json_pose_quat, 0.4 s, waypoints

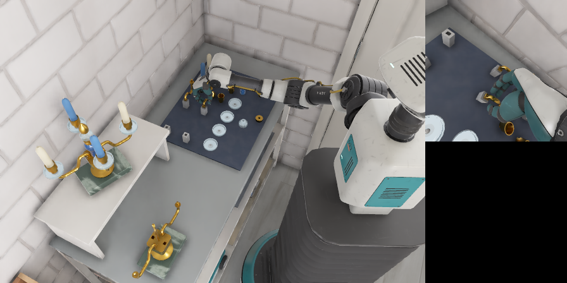R 471 -537 78, -17 12 -98, 89 -41 -21, 22, tips 15 28 124, 23 65 125, 6 66 125, -10 40 66, -21 40 59. Base. Camera 398 518 1272, 2 -58 -82, -100 -3 -1
{"arm": {"position": [0.471, -0.537, 0.078], "rotation": [0.100, -0.839, -0.534, 0.040], "gripper": 0.022, "thumb": [0.015, 0.028, 0.124], "index": [0.023, 0.065, 0.125], "middle": [0.006, 0.066, 0.125], "ring": [-0.010, 0.040, 0.066], "little": [-0.021, 0.040, 0.059]}, "base": [0.000, 0.000, 0.000]}

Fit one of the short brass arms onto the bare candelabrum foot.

{"arm": {"rotation": [0.096, -0.837, -0.538, 0.038], "gripper": 0.006, "thumb": [0.015, 0.037, 0.125], "index": [0.024, 0.058, 0.125], "middle": [0.006, 0.057, 0.125]}, "base": [0.000, 0.000, -0.001]}
